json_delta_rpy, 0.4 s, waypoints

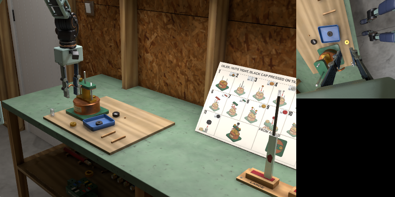R 444 42 162, -1 1 -100, -100 0 1, 34. Base. Camera -304 -1131 650, 66 66 -36, 70 -71 0

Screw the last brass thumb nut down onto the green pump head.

{"arm": {"position": {"x": -12.7, "y": -11.1, "z": -109.8}, "rotation": {"roll": -0.1, "pitch": 0.0, "yaw": -0.1}}, "base": {"forward": 0.0, "left": 0.1, "turn_left": 0.0}}
